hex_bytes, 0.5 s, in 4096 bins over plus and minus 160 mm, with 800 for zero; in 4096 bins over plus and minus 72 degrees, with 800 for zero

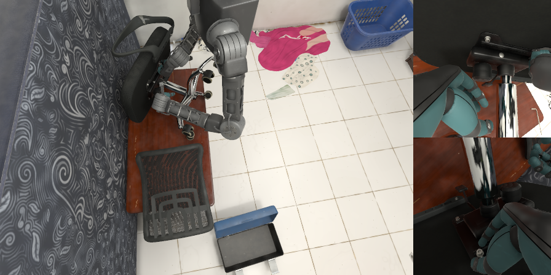R -245 1153 856, -53 44 72, -31 69 -65, 11, tips 15 29 125, 15 66 126, 6 44 74, -10 40 66. L -190 1173 676, 53 62 58, 82 -55 -17, 22, tips 15 -29 124, 21 -66 126, 4 -66 125, -12 -66 122. Base. Camera 1839, 1 94 34, 100 -1 0

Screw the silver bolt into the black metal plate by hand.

800800800800800800FFF80186A804810768802800800800800800800800800800800800800C49800800800800800800800800800800800800800800800
